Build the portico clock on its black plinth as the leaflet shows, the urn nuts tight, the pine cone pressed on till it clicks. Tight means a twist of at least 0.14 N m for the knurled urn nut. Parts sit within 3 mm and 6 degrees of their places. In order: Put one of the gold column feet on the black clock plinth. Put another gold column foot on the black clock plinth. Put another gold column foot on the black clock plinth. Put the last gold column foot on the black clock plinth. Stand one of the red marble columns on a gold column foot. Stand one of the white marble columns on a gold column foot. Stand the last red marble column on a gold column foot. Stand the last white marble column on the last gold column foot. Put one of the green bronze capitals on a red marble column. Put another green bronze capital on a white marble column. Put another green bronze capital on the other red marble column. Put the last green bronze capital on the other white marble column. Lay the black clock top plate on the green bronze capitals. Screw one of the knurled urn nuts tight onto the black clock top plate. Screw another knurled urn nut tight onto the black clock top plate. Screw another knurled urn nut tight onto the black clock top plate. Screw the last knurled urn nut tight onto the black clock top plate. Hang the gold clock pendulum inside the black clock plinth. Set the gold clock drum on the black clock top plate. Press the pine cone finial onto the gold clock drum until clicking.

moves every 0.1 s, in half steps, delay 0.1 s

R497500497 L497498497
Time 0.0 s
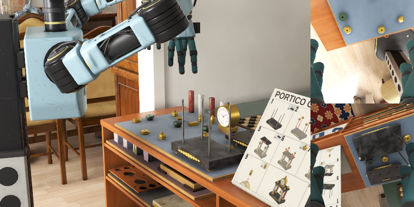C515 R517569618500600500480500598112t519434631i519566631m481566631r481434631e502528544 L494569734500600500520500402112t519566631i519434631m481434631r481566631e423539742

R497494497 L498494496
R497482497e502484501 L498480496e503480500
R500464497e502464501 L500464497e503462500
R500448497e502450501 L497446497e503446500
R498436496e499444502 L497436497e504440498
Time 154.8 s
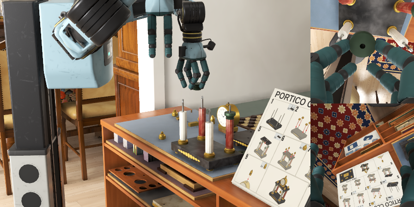C515 R501546555500600499502501600112t519434631i519566631m481566631r481434631e470520491 L527587638499600501558501419029t518522631i519478631m481484630r481516630e510527712

L514488382t500497499i500504499
L511508395t500496499i500506499m500499500r500501500
L509528416498498499500t500495499i500507498m500502499r500498499
L506542442i500509498m500503499r500497499
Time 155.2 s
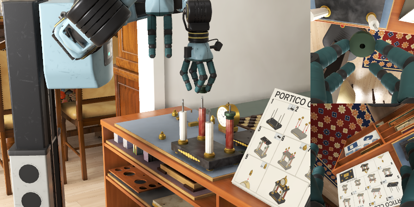C515 R501547554500600500502500600112t519434631i519566631m481566631r481434631e470521491 L530587619499600501558501419029t518522631i519477631m481482630r481517630e518526694

L503548470r500497499
L501540489
L499524497i500508498
Lt500496499i500506498m500499500r500501500
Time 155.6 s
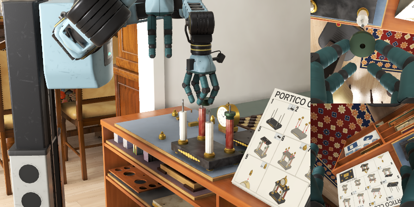C515 R501547555500600500502500600112t519434631i519566631m481566631r481434631e470521491 L530594615499600500559501419028t518522631i519478631m481484630r481515629e520529690

Lt500497499i500505499m500497501r500503501
Li500504499
hold
Lt500496499i500507498m500500499r500499500
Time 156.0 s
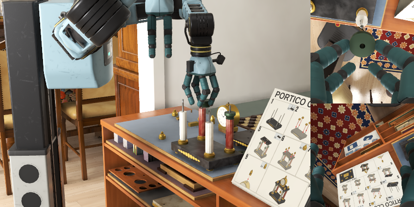C515 R500547554500600500502500600112t519434631i519566631m481566631r481434631e470521491 L530595614500600500559500419029t518522631i519477631m481482630r481517630e520529690

L498498504t500495499i500508498m500502499r500498499
L499498506i500509497m500503499r500497499
hold
hold
Li500508498
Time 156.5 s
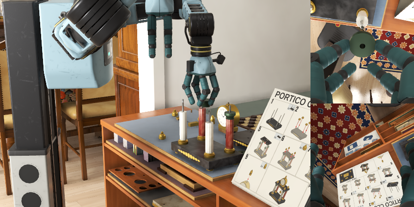C515 R500547555500600500502500600112t519434631i519566631m481566631r481434631e470521491 L531595615500600500559500419028t518522631i519478631m481484629r481515629e520529690

Li500507498m500499500r500501500
hold
L498500504t500496499i500506499m500498501r500502501
L503502506
L509502512i500507498m500499500r500500501
L513504514
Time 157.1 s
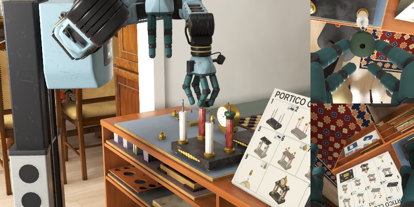C515 R500547554500600500502500600112t519434631i519566631m481566631r481434631e470521491 L531595615500600500559500419029t518522631i519478631m481483630r481516630e520529691

L513506514i500507498
L509508509i500506498r500501499
L503508506t500497499i500505499m500499501r500502500
L501508503
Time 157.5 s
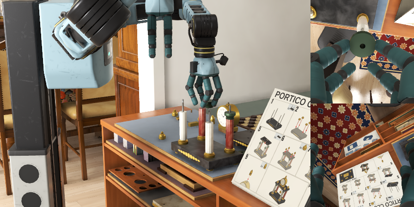C515 R501547555500600500502500600112t519434631i519566631m481566631r481434631e470521491 L533596617499600500559500419029t518522631i519478631m481483630r481516630e520530692

L499508502t500496499i500507498m500501500r500499500
L499510502t500494498i500509497m500503499r500497499
L499510502i500510497m500504499r500496499
Lm500503499
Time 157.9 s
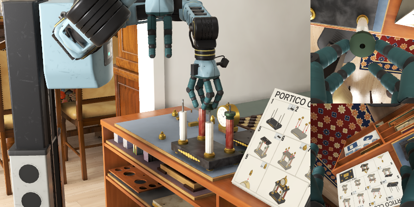C515 R500547554500600500502500600112t519434631i519566631m481566631r481434631e470521491 L534598617499600500559500419028t518522631i519478631m481483630r481516630e520531692

L496502503
L496500503
hold
Lt500495499i500508498m500499500r500501500
L499500502
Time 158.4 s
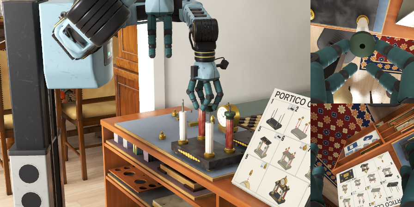C515 R500547555500600500502500600112t519434631i519566631m481566631r481434631e470521491 L534599617500600500559500419028t518522631i519478631m481485629r481514629e520531692

L499506502
L497514501
L497524501
L497528501i500509498m500501500r500499500
L498530504t500494499
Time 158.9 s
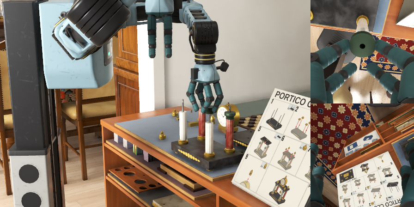C515 R500547555500600500502500600112t519434631i519566631m481566631r481434631e470521491 L534602617499600500559500419028t518522631i519478631m481485629r481515629e520533691

L498528504i500510497
L498524504i500509497
L497520501t500496499i500508498m500498500r500502500
Li500506498m500497501r500503501
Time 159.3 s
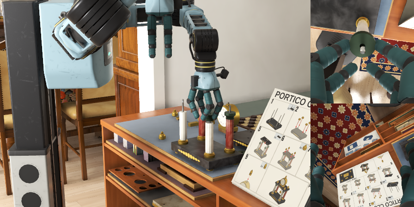C515 R501547555500600500502500600112t519434631i519566631m481566631r481434631e470521491 L534607617499600500559500419028t518522631i519478631m481485629r481514629e520536691

Lt500497499i500505499m500496501r500504501
Li500504499
Li500506498m500499500r500501500
Lt500495499i500509498m500502499r500498499
Li500508498m500503499r500497499
Lt500498500i500502500m500501500r500499500
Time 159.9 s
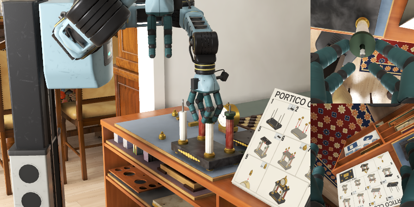C515 R500547555500600500502500600112t519434631i519566631m481566631r481434631e470521491 L534608617500600500559500419029t518522631i519477631m481484629r481515630e520536691

Lt500501500i500498500m500498501r500502501
Lt500504500i500496500m500495501r500505501
Lt500506500i500495500m500493501r500507501
Lt500510500i500490500m500487501r500514501
Lt500507500i500493500
Lt500504500m500491501
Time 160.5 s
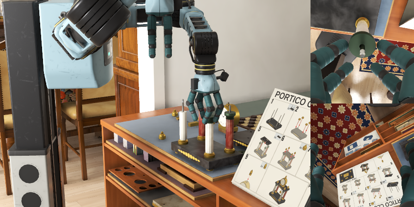C515 R501547555500600500502500600112t519434631i519566631m481566631r481434631e470521491 L534608617500600500559500419044t518530631i519470631m481475631r481525631e520536691

Li500499500m500495500r500505500
hold
L498496504
L498476508
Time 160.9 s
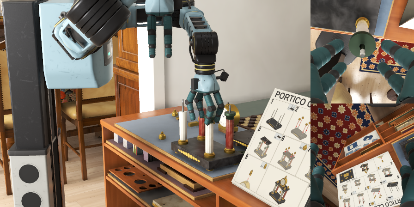C515 R500547555500600500502500600112t519434631i519566631m481566631r481434631e470521491 L534608617500600500559500419048t518532631i519468631m481468631r481531631e520536691

L499454518
L502438542
L503434570500498500500
L507440597500496500500
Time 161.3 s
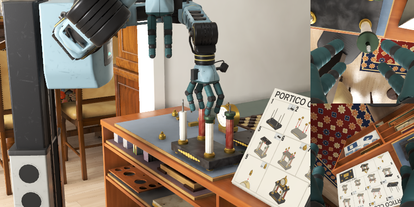C515 R501547554500600500502500600112t519434631i519566631m481566631r481434631e470521491 L534599623500600500559500419048t518532631i519468631m481468631r481532631e518532698

L509452614e450474593
L509466623500496500500
L509478626502496501500
L510492628502494501500
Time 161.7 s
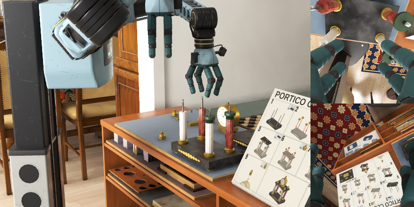C515 R500546555500600500502500600112t519434631i519566631m481566631r481434631e470521491 L536592644501600499561499421048t518532631i519468631m481468631r481532631e507528715

L510506628
L509520627502494501500
L510532626
L510544621502496501500
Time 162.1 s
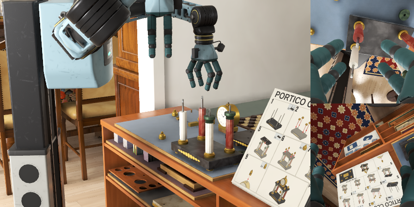C515 R500546555500600500502500600112t519434631i519566631m481566631r481434631e470521491 L538594666500600499564499423048t518532631i519468631m481468631r481532631e494532729

L509552618502496501500
L507562613502494501500
L506570608503494499500
L507580601503494499500
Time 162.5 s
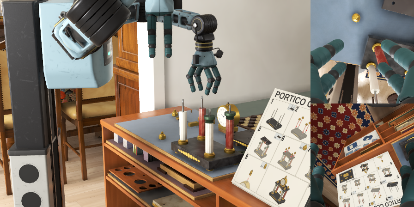C515 R500546555500600500502500600112t519434631i519566631m481566631r481434631e470521491 L540605686500600499566499425048t518532631i519468631m481468631r481532631e483537735

L506586594
L506590585501496498500e485512508
L505592575501496498500
L503586561
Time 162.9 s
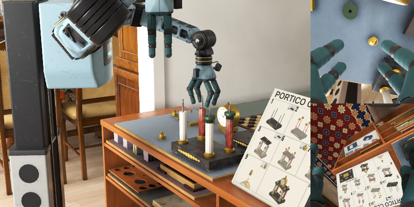C515 R500546555500600500502500600112t519434631i519566631m481566631r481434631e470521491 L542620702499600499568500426048t518532631i519468631m481468631r481532631e479539737

L501580548
L502570530503498499500
L499558518
L498536508
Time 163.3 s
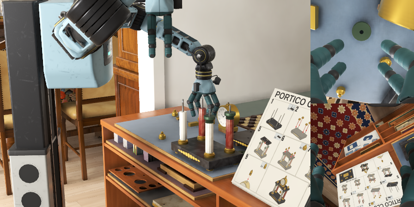C515 R500546555500600500502500600112t519434631i519566631m481566631r481434631e470521491 L542634709499600500569500427048t518532631i519468631m481468631r481532631e481542736

hold
L498504499
hold
hold
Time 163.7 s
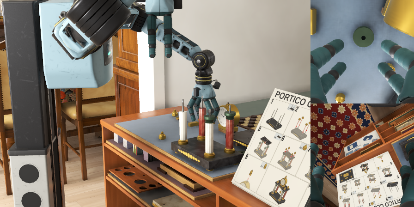C515 R501546555500600500502500600112t519434631i519566631m481566631r481434631e470521491 L542636709500600500569500427048t518532631i519468631m481468631r481532631e481543736

hold
hold
hold
L497498496
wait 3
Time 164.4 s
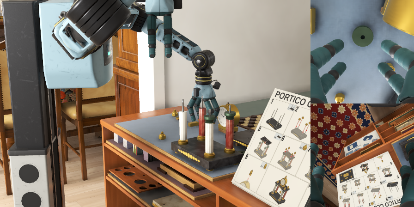C515 R500546555500600500502500600112t519434631i519566631m481566631r481434631e470521491 L542636709500600500569500427048t518532631i519468631m481468631r481532631e481543736

L499514497498496499500
L499528497498492499500
L497536496500492500500
L499534497
L498528499
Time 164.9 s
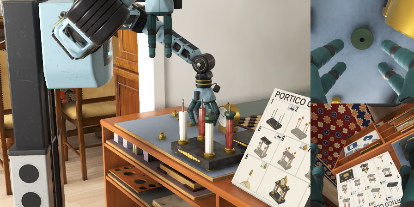C515 R500546555500600500502500600112t519434631i519566631m481566631r481434631e470521491 L542641708499600500571500430048t518532631i519468631m481468631r481532631e484545734

L498522499
hold
hold
hold
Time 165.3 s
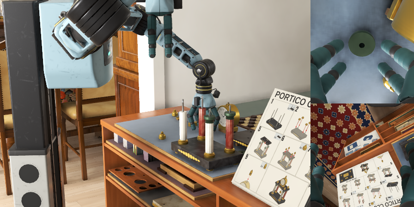C515 R501546555500600500502500600112t519434631i519566631m481566631r481434631e470521491 L542644708499600500572500430048t518532631i519468631m481468631r481532631e485546734

hold
L499500502
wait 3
L497498501t500494500i500506500m500506500r500494500
Lt500496499i500505499m500505499r500495499
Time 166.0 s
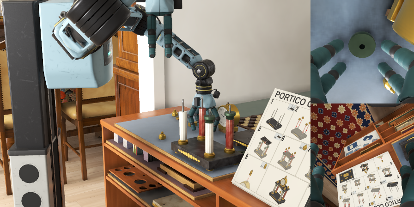C515 R501546555500600500502500600112t519434631i519566631m481566631r481434631e470521491 L542644708500600500572500430048t518532631i519468631m481468631r481531631e485546734

Lt500485496i500522494m500522494r500478494
Lt500495500i500505500m500505500r500495500
Lt500497501i500503501m500503501r500497501
Lt500496500i500507499m500504500r500496500
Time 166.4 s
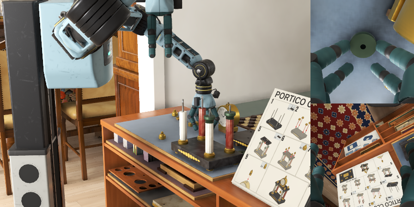C515 R500546555500600500502500600112t519434631i519566631m481566631r481434631e470521491 L542644708500600500572500430031t518524630i519477630m481481629r481519629e485546734

Lt500482494i500528489m500524490r500476490
Lt500472486i500541475m500539477r500461477
Lt500475489i500537479m500529483r500471483
Lt500477491i500534483m500516492r500484492
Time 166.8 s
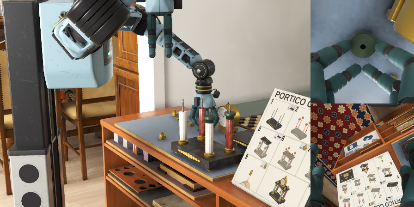C515 R501546555500600500502500600112t519434631i519566631m481566631r481434631e470521491 L542644708500600500572500430026t518521630i519479630m481495625r481505625e485546734

L498494499t500482495i500528488m500510496r500490496
L498476499t500485496i500524490m500506498r500493498
L497452496t500488497i500520493m500503499r500497499
L494424481t500490498i500516495m500499501r500501501
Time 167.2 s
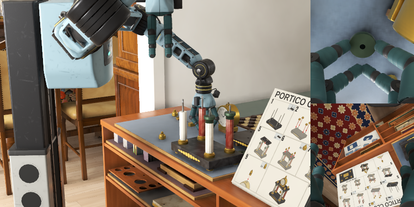C515 R501546555500600500502500600112t519434631i519566631m481566631r481434631e470521491 L542642708500600500572500430027t518522631i519479631m481494626r481506626e483545735

L489408465t500493499i500512497m500496502r500504502
L486400442t500495498i500510497m500494502r500506502
L482400429500502500500t500496499i500508498m500493502r500507502
L479404416t500497499i500506498m500493502r500507502e507476499
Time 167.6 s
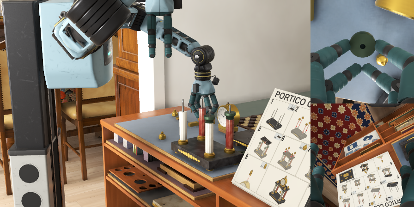C515 R500546555500600500502500600112t519434631i519566631m481566631r481434631e470521491 L541626702500600500572500430028t518523631i519478631m481490628r481510628e479541737

L478408411i500506499
L477412408499504502500t500495499i500509498m500499501r500501501
L476416405t500493498i500512497m500504499r500496499
L474418402t500492498i500513496m500505498r500495498
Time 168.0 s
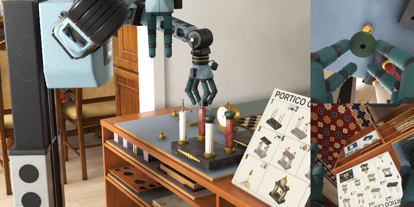C515 R501546555500600500502500600112t519434631i519566631m481566631r481434631e470520491 L537610686501600500571500429029t518523631i519478631m481485630r481515630e482537736

L474420402499502502500i500512496
L474428404t500493499i500510497m500501500r500500499
L476438410499502502500t500494499i500509497m500498501r500502501e553468465
L478454418t500495499i500508498m500497502r500503502e551470464
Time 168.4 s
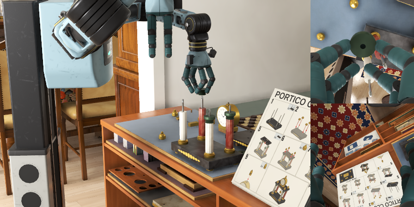C515 R501546555500600500502500600112t519434631i519566631m481566631r481434631e470521491 L533597669500600500570500428028t518523631i519479631m481489628r481511628e490533731

L482470429499502502500t500496499i500507498m500496501r500504502e546476466
L486492447i500505498m500496501r500504501e537490470
L489512465t500497499i500505499m500496501r500504501e527504480
L492516482i500504499m500496501
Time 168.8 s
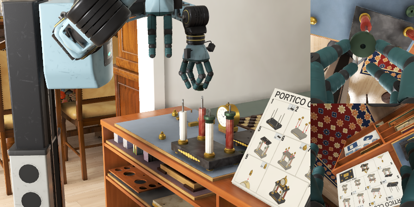C515 R501547555500600500502500600112t519434631i519566631m481566631r481434631e470521491 L530593658500600500569500428029t518523631i519478631m481485630r481515630e497530726

Li500506498m500499500r500501500
Lt500495499i500510497m500503499r500497499
Lt500493498i500512496m500506498r500495498
Lt500492498i500513496m500507498r500493498
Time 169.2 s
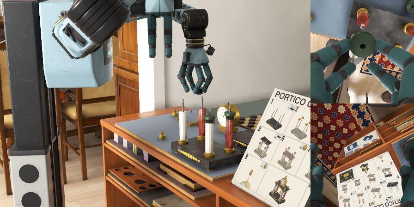C515 R500546555500600500502500600112t519434631i519566631m481566631r481434631e470520491 L530595656499600500569500428029t518523631i519478631m481484630r481515630e498531725

L500498500i500512497m500504499r500496499
L504500505t500493498i500511497
L509502512t500494498i500509497m500499500r500501500
L512504516t500495499i500508498m500496501r500504501
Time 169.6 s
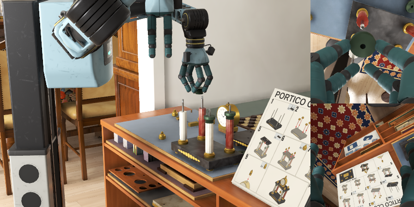C515 R501546555500600500502500600112t519434631i519566631m481566631r481434631e470520491 L531595656499600500569500428028t518523631i519478631m481489628r481511628e498531725

L510506515t500496499i500506498m500495501r500505501
L508506511501500498500
L503506506t500495499i500508498m500499501r500501501
L501508503t500493498i500512496m500503499r500496499
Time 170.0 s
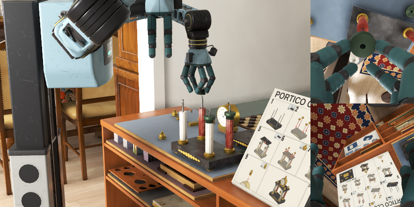C515 R501546555500600500502500600112t519434631i519566631m481566631r481434631e470520491 L533596659500600500569500428029t518523631i519478631m481485629r481515629e497532726

L500510500t500491498i500515496m500507498r500493498
L498510499t500492498i500514496m500506498r500494498
L497510501i500512496m500502499r500498499
L497506501t500494499i500510498m500498501r500502501
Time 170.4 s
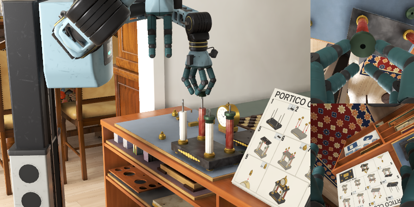C515 R501546555500600500502500600112t519434631i519566631m481566631r481434631e470520491 L533598659500600500569500428028t518523631i519479631m481490628r481509628e497532726

Lt500495499i500508498m500495502r500505502
Lt500496499i500506498m500494502r500506502
Lt500497499i500505498r500506501
Li500505499m500496501r500504501
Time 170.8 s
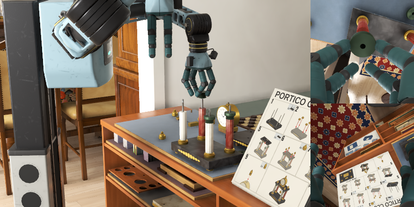C515 R500546555500600500502500600112t519434631i519566631m481566631r481434631e470520491 L533599659500600500569500428029t518523631i519478631m481486629r481514629e497533726

L498500499
L498506499t500494498i500510497m500502499r500497499
L497514501t500492498i500513496m500506498r500494498
L497524501i500514496m500507498r500493498
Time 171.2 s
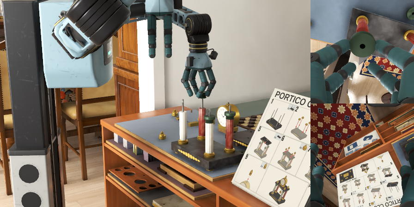C515 R500546555500600500502500600112t519434631i519566631m481566631r481434631e470520491 L533599659500600500569500428029t518523631i519478631m481484630r481515630e498533726

L497530501
L497530501i500512497m500502500r500498500
L497528501t500494499i500510497m500498501r500502501
L497524501t500496499i500508498m500496501r500504501
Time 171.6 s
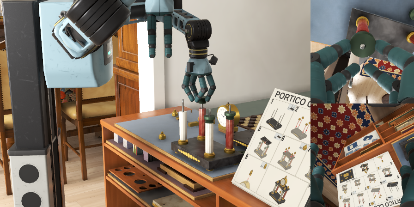C515 R501546555500600500502500600112t519434631i519566631m481566631r481434631e470520491 L533605659500600500569500428028t518523631i519478631m481490628r481510628e498535725

L497518501t500497499i500506498m500495501r500505501
L498510499i500505498m500495501r500505501
Lm500496501r500504501
Lt500495499i500508498m500501500r500499500
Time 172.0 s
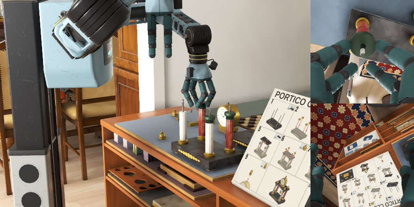C515 R501546555500600500502500600112t519434631i519566631m481566631r481434631e470520491 L533608659500600500569500428029t518523631i519478631m481485629r481515629e499536725

L497500501t500492498i500514496m500506498r500494498
Lt500490498i500517495m500510497r500490497
Li500516495m500507497r500492497
Lt500492498i500513496m500503499r500497499
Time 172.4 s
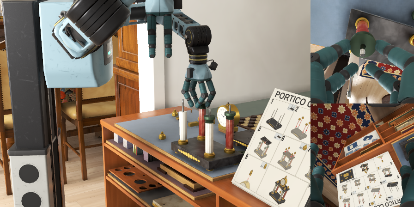C515 R500546555500600500502500600112t519434631i519566631m481566631r481434631e470520491 L533608659500600500569500428028t518523631i519479631m481490628r481509628e498536725

Lt500496499i500507498m500499500r500501500
Lt500500499i500499500m500497501r500503501
Lt500502500i500498500m500495501r500505501
Lt500504500i500496500m500493501r500507501
Lt500510500i500490500m500484502r500517502
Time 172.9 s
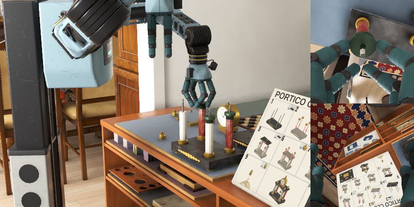C515 R500546555500600500502500600112t519434631i519566631m481566631r481434631e470520491 L533608659500600500569500428032t518525631i519477631m481488628r481512628e498536725

Lt500511500m500483503r500518503
Lt500505500i500493500m500485502r500515502
Li500497500r500510501
Lt500498500m500495501
